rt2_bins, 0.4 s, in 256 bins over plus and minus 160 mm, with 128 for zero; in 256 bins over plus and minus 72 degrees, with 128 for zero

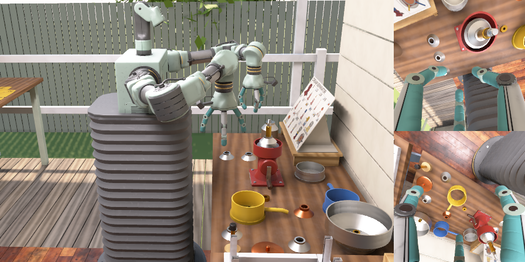R 338 -331 351, 0 0 -100, 0 100 0, 142, tips 0 -82 147, 71 41 147, -71 41 147. L 478 84 310, 1 0 -100, 20 -98 0, 56, tips 0 36 147, 32 -18 147, -31 -18 147. Base. Camera 301 -1629 861, -4 93 -36, 100 4 -1

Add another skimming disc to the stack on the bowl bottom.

0 128 128 128 128 128 128 0 128 128 128 128 128 128 128 128 128 89 182 96 128 128 128 155 128 128 128 128 128 128 128 128 128 128 128 128
